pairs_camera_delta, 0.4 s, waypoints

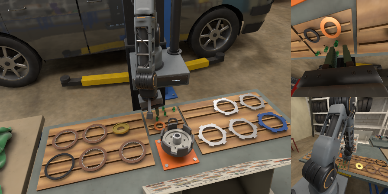R 36 68 885, 18 71 69, -97 24 1, 21. Base. Camera 673, -5 -77 -64

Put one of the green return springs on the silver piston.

position x=+13 y=-10 z=-5 rotation rx=+9.6 ry=+21.6 rz=+14.7
